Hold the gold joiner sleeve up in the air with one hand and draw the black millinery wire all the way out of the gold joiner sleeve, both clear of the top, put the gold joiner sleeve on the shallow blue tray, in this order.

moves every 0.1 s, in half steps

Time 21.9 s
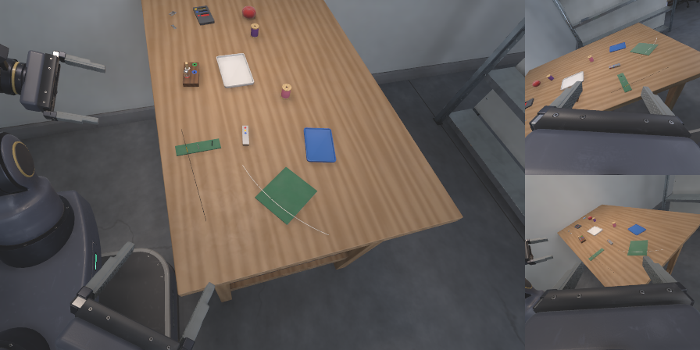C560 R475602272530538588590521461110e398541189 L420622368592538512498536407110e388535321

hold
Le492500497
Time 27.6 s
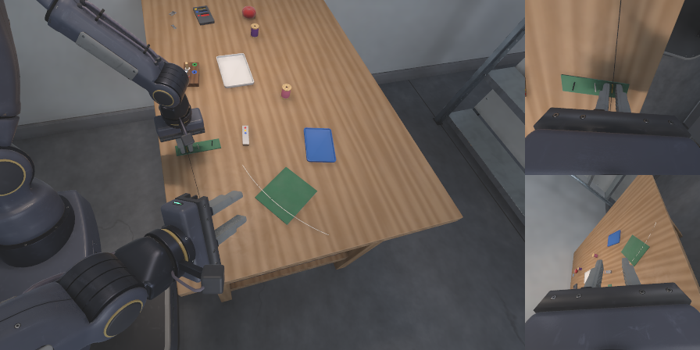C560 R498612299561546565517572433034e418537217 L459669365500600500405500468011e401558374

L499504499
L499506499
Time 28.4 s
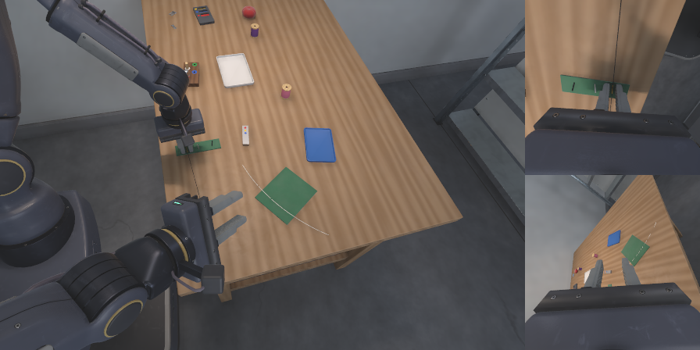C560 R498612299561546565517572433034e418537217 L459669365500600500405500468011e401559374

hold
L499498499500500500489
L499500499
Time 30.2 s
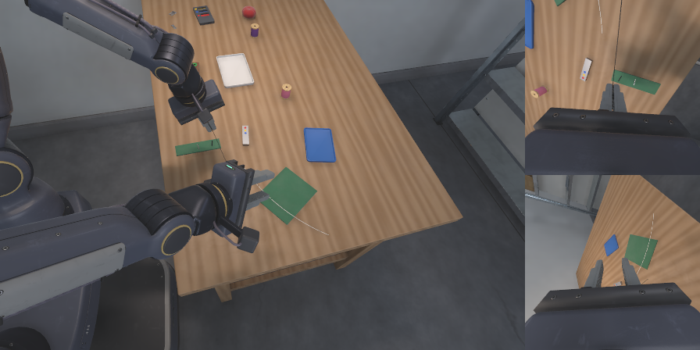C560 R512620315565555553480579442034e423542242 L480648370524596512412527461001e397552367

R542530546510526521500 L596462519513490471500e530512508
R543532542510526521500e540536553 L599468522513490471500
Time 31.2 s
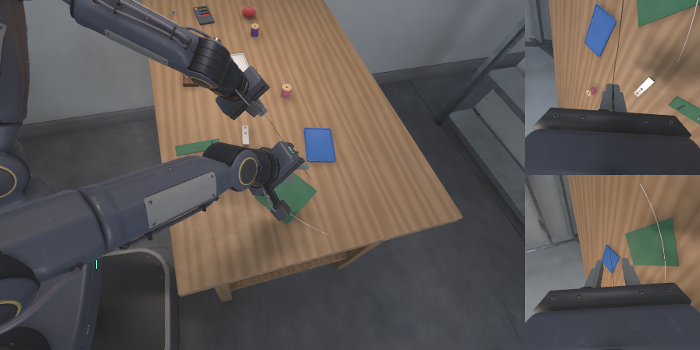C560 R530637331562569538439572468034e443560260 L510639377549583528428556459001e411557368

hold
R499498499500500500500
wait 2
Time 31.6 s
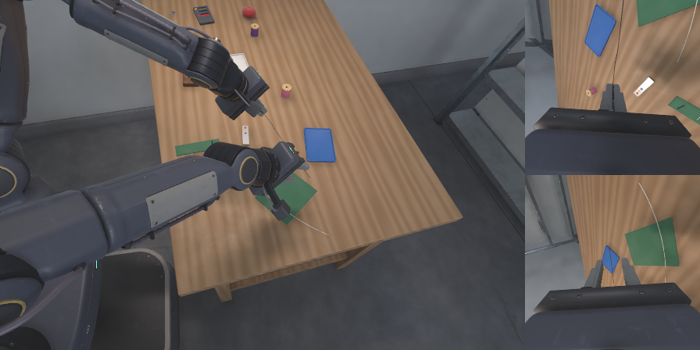C560 R530637331562569538439572468034e444561260 L510639377549582528428557459001e411557368

hold
R503502503500500500488
R508508506
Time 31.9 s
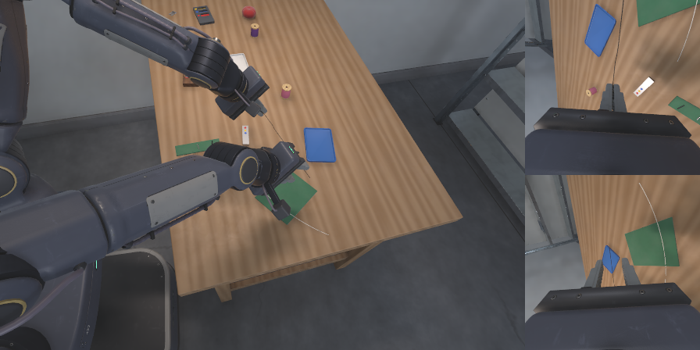C560 R530637332562569538439572468034e444561260 L510639377549582528428557459001e411557368

R518518510e528526503
R522522512e535532502
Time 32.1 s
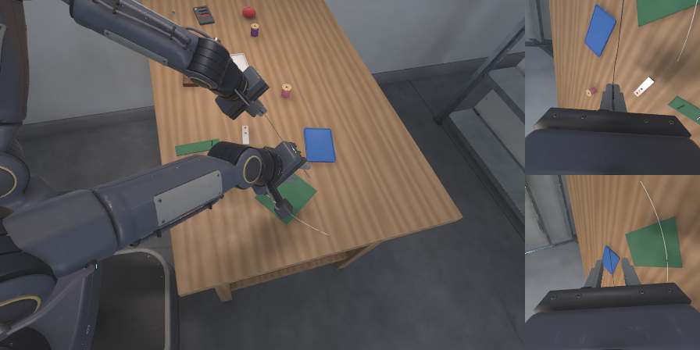C560 R532639333561569538439572468034e446563260 L510639377549582528428557459001e411557368

R520520512e532530502
R513512510e521522502
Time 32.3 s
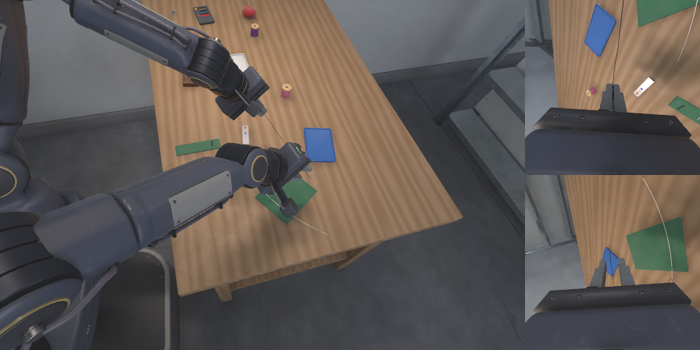C560 R534641334561570537438572468022e450566261 L510639377549583528428556459001e411557368

R506506506
hold
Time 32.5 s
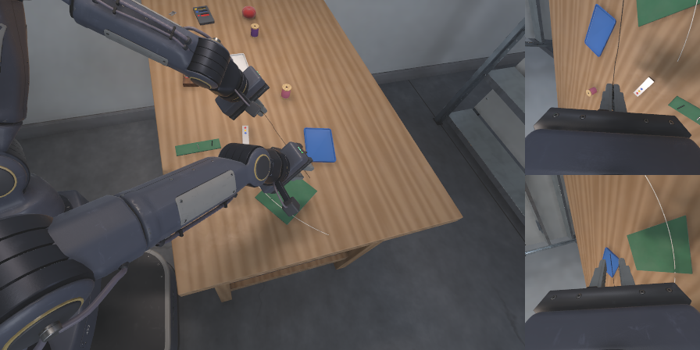C560 R535642335561569537438572468022e451568261 L510639377549582528428557459001e411557368

hold
R497498497500500500478
hold
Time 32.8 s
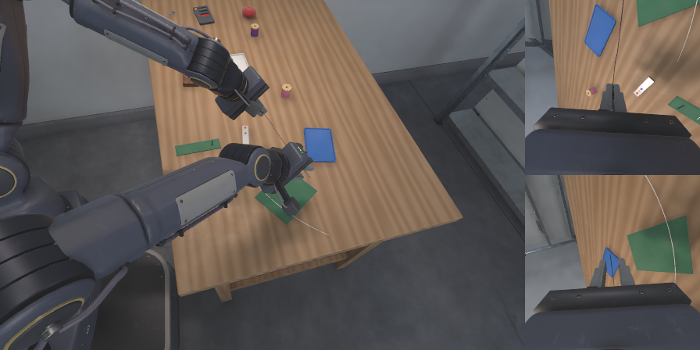C560 R535642335561569537438572468022e451568261 L510639377549582528428557459001e411557368

hold
hold
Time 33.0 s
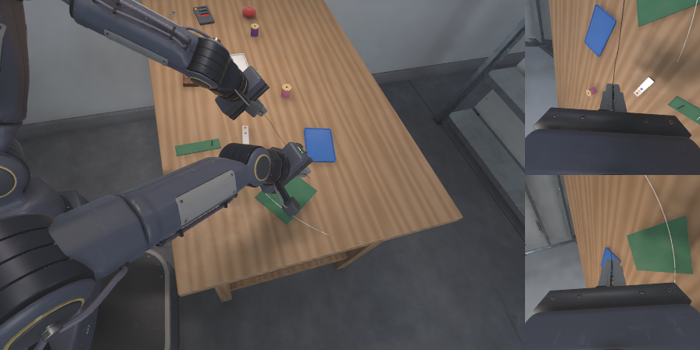C560 R535642335561569537438572468000e451568261 L510639377549582528428557459001e411557368

hold
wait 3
R503498492
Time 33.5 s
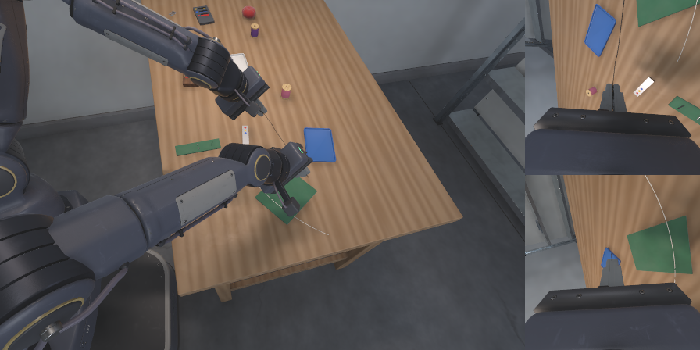C560 R535642335561569537438572468000e451568261 L510639377549582528428557459001e411557368

R507498485
R513498471
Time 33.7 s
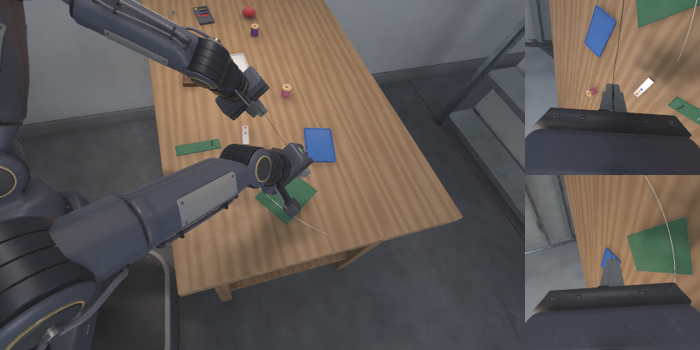C560 R536642335561569538439572468000e451568260 L510639376549582528428557459001e411557368

R521498458
R528498448
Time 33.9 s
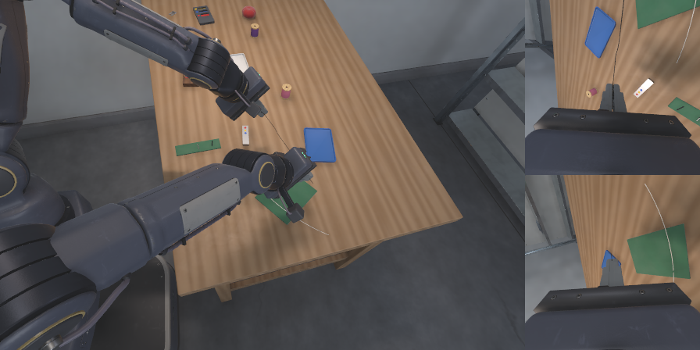C560 R537642331561569538439572468000e453567258 L510639376550582527428557459001e411557368

R529500447
R528500445
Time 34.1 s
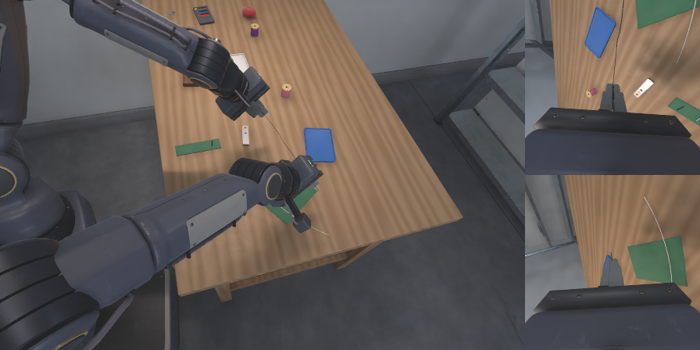C560 R540642327561569538438572468000e455567254 L510639376550582527428557459001e411557368

R528500445
R528500445
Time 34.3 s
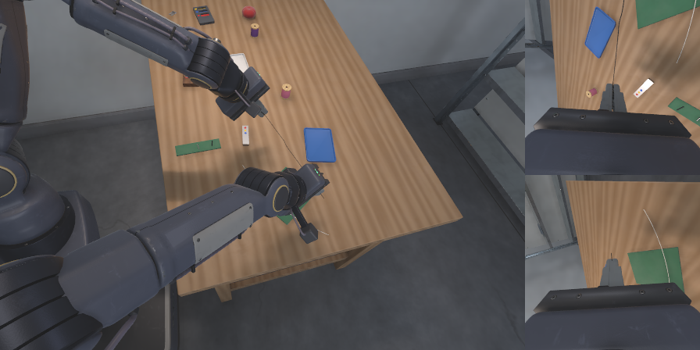C560 R543642322561569538438572468000e456566251 L510639376550582527428557459001e411557368

R529500447
R528498448
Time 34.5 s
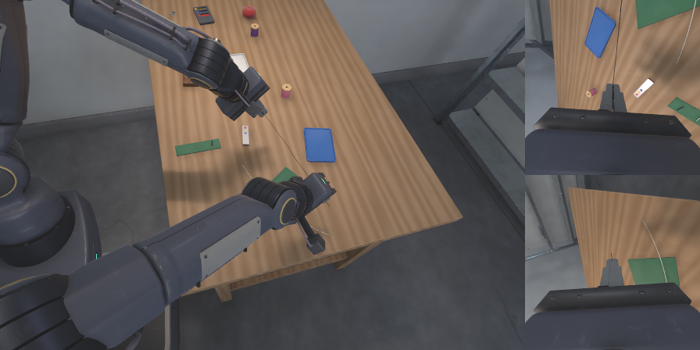C560 R546642317561569538438572468000e458566247 L510639376550582527428557459001e411557368

R524500452
R518498464
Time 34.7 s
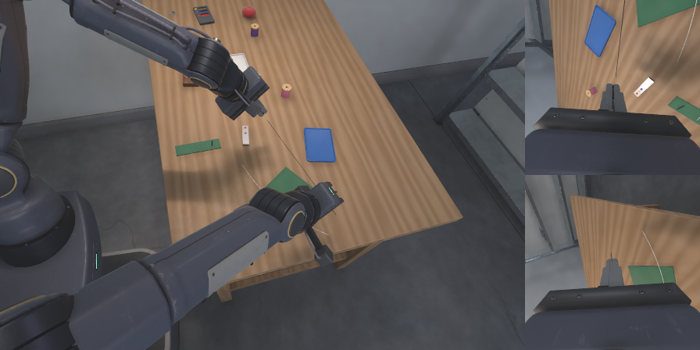C560 R548643312561569538438572468000e460567244 L510639377549583528428556459001e411557368

R510498476
hold
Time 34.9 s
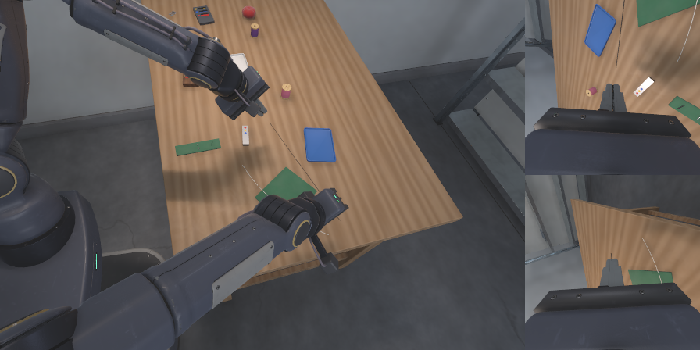C560 R550643310561569538438572468000e461567242 L510639377549583528428557459001e411557368

hold
hold
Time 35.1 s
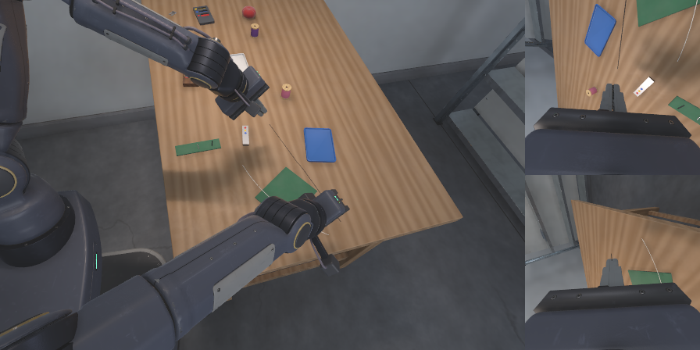C560 R550643310561569538438572468000e461567241 L510639377549582528428557459001e411557368

hold
hold
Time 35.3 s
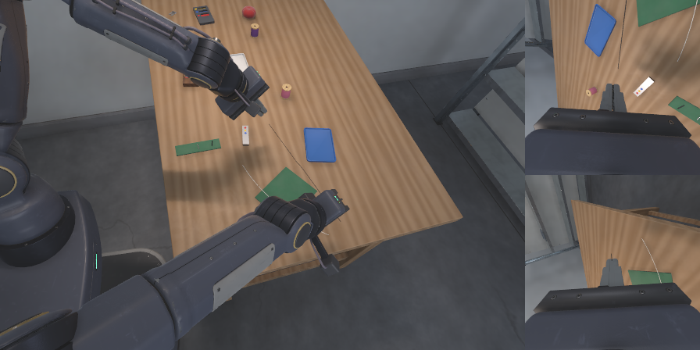C560 R550643310561569537438572468000e461567241 L510639377549582528428557459001e411557368

hold
hold
hold
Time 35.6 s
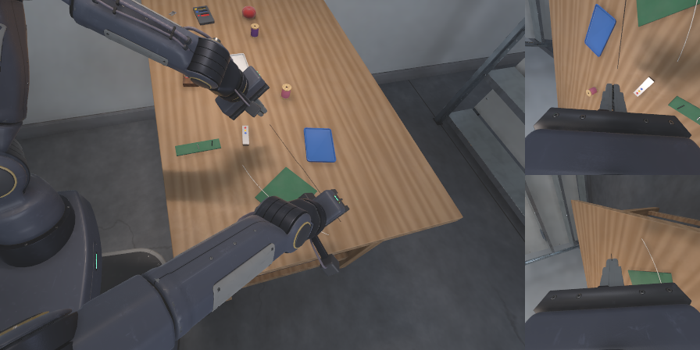C560 R550643310561569537438572468000e461567241 L510639377549582528428557459001e411557368

R489500497497498503500 L506498497496496499500
R476502495494496508500 L517500497492492497500
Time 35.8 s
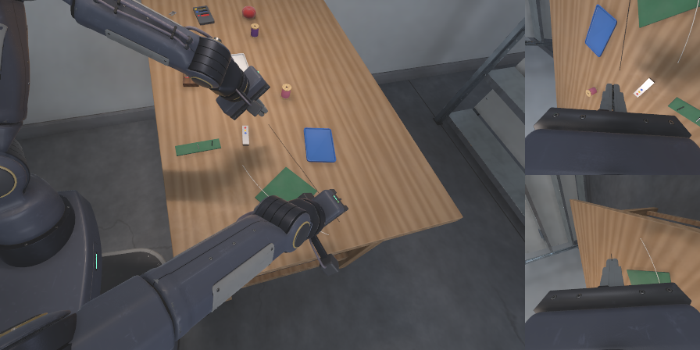C560 R548643310560571537438570466000e461567241 L511639377549583527430556456001e411557368

R459506492488494514500 L533502496486488494500
R444510493483490519500 L545504495479482493500
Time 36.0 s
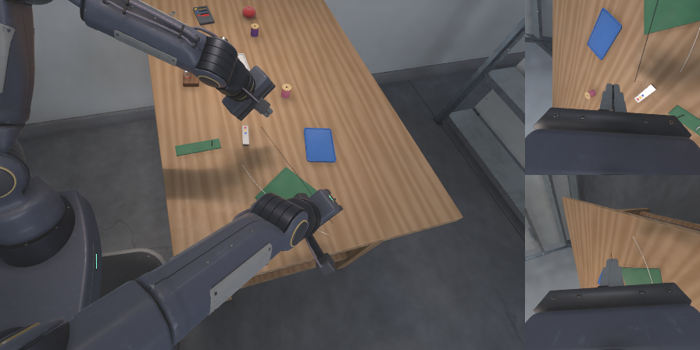C560 R544644309555576535435565461000e461566239 L515640376550583525433555450001e413559369

R432510493477488525500 L555502494475478491500
R427512490475488526500e506502486 L561502494470476490500
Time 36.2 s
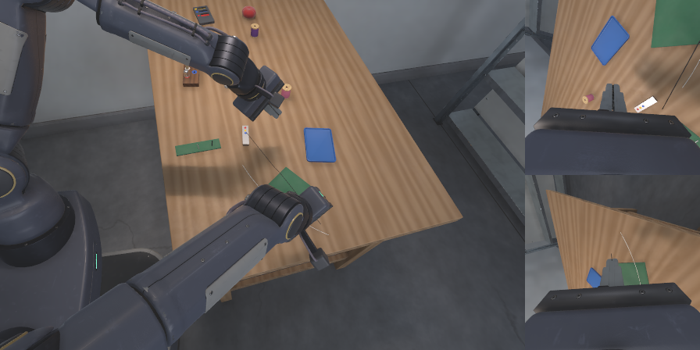C560 R537645308546583530431555453000e460565238 L521640376550584521439551440001e417562370

R425514489475488526500e504504493 L561504494472476488500
R425516489475488529500 L561504494472476488500
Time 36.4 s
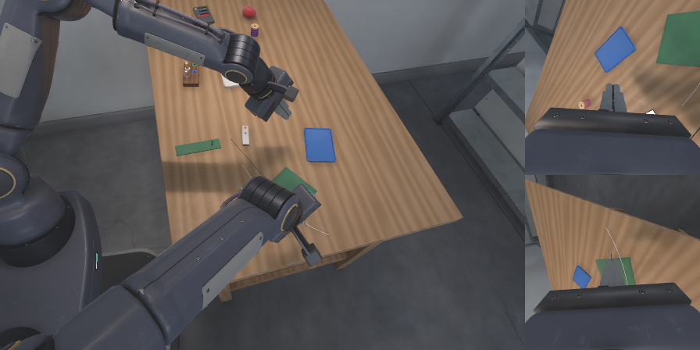C560 R529647307537590524429545446000e461565237 L528641376552584517447547429001e422566371

R427520490475488529500 L562504493473478490500
R432528490474488528500 L562504495472478491500
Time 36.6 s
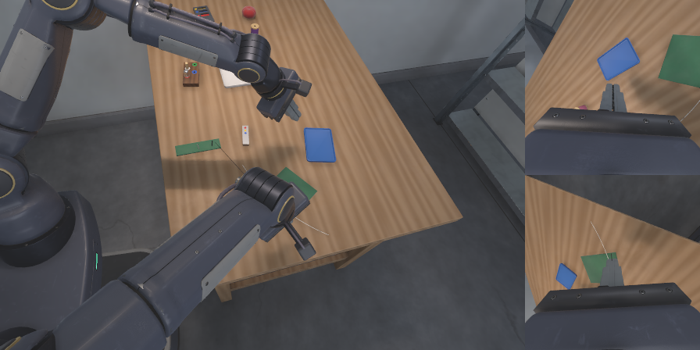C560 R522649306527595518427532439000e461565237 L534642375553584513454541421001e426570372

R441540490474488528500e521532519 L562508493470476490500
R452548491477488528500e529544522 L561512494472476488500
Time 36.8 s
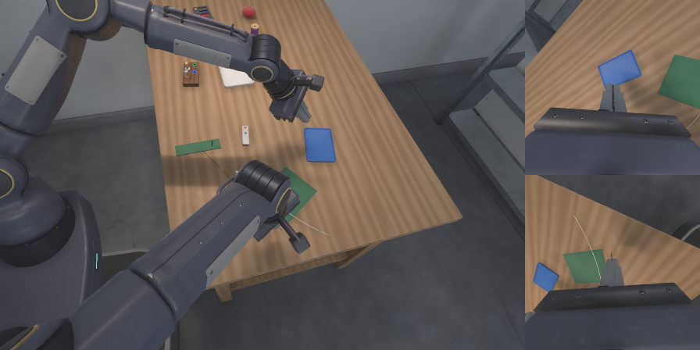C560 R516654306517598510427519434000e462568240 L541643375555583508463533413001e431575372

R468556490478490526500e531554529 L557518495473476490500
R479560493481492521500 L551524495473476490500
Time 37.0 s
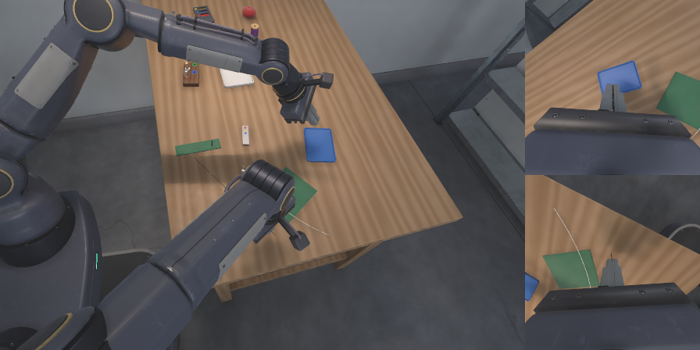C560 R514660305508600503429507430000e465573242 L547645375557582505472525407001e435579371

R489556494486494514500 L543532495470476490500
R496544496493496507500 L534540495472476488500
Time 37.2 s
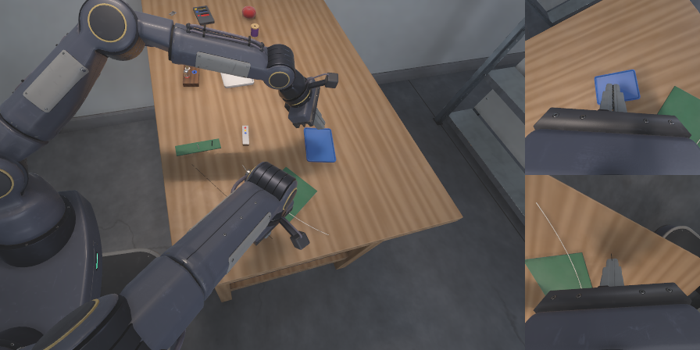C560 R513665304503600498430501429000e467578245 L551649374560580501481516403001e438584371

R497532497497498503500 L523550498473478490500
R499520499 L513554496478480491500
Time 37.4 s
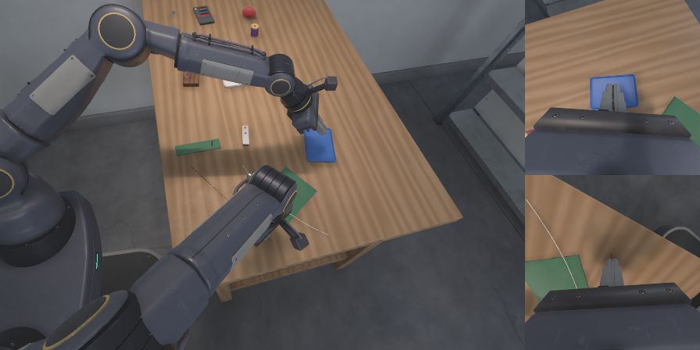C560 R513669304503600498430500428000e468580246 L554655374563578499489508401001e440588372

R499510499 L506552497482484493500e511524500
L501550496487490496500e514518495
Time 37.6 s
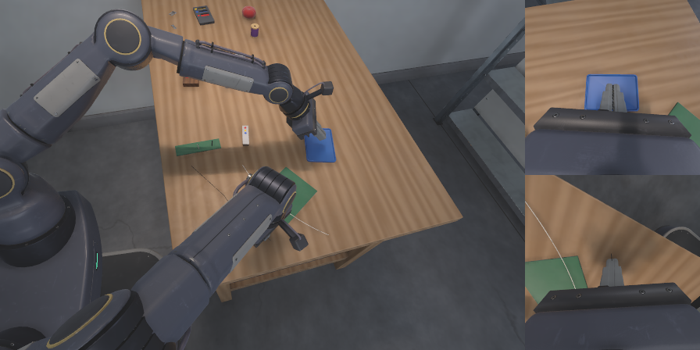C560 R513670304503600498430500428000e469581247 L554661374565576498495501400001e441591372

L500538497494496497500e513514493
L499530499499498499500e511512495
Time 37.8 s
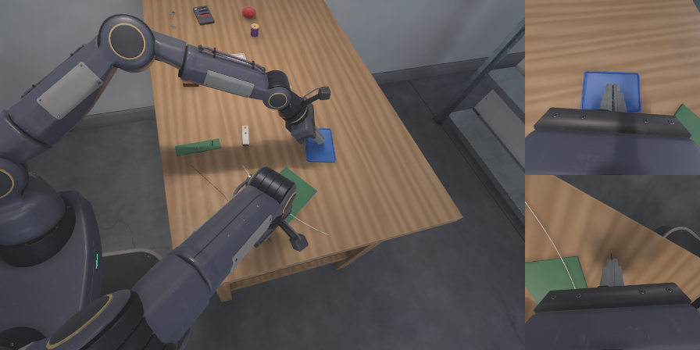C560 R513670304503600498430500428000e469581247 L554665374565576497496500400001e442592372

L499518499e509508495
L497508497e506504494
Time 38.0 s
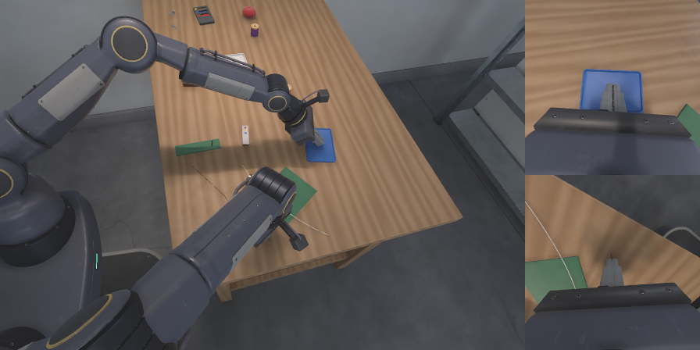C560 R513669304503600498430500428000e469581247 L554667374565576497496500400001e443592371

L497502497
hold
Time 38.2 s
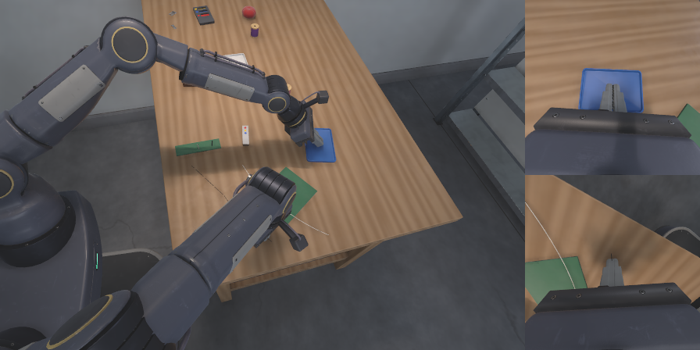C560 R513670304503600498430500428000e469581247 L554667374565576497496500400001e443592371

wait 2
R499500499500500500516 L499498499500500500515
hold
